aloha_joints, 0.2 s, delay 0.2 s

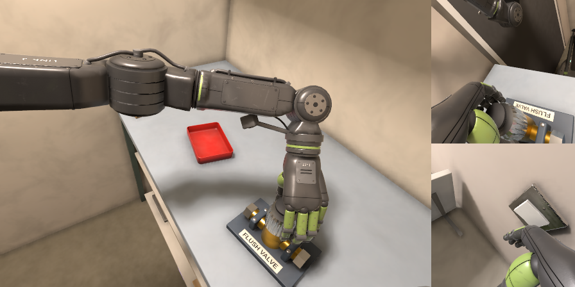R joints 29 7 -4 123 -14 -59 91, 590 -229 1211, 90 42 -7, 43 -87 24, 96, tips 15 -12 123, 21 106 124, 4 106 125, -13 107 122, -28 104 102. L joints 79 -2 -80 28 114 -85 -92, 554 -25 925, 0 -1 -100, 48 88 -1, 67, tips 15 -6 125, 21 -88 126, 4 -88 125, -12 -88 122, -27 -90 109. Torso joints 448. Camera 290 -188 1359, 37 64 -67, 89 -46 6
[1.383, -0.028, -1.403, 0.496, 1.988, -1.490, -1.614, 0.70, 0.015, -0.006, 0.125, 0.021, -0.088, 0.126, 0.004, -0.088, 0.125, -0.012, -0.088, 0.122, -0.027, -0.090, 0.109, 0.509, 0.130, -0.074, 2.149, -0.237, -1.029, 1.587, 1.00, 0.015, -0.012, 0.123, 0.021, 0.106, 0.124, 0.004, 0.106, 0.125, -0.013, 0.107, 0.122, -0.028, 0.104, 0.102, 0.448]

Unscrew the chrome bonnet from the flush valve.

[1.384, -0.032, -1.405, 0.488, 1.984, -1.494, -1.617, 0.70, 0.015, -0.006, 0.125, 0.021, -0.088, 0.126, 0.004, -0.088, 0.125, -0.012, -0.089, 0.122, -0.027, -0.090, 0.109, 0.509, 0.131, -0.074, 2.148, -0.236, -1.028, 1.587, 1.00, 0.015, -0.012, 0.123, 0.021, 0.106, 0.124, 0.004, 0.106, 0.125, -0.013, 0.107, 0.122, -0.028, 0.104, 0.102, 0.448]
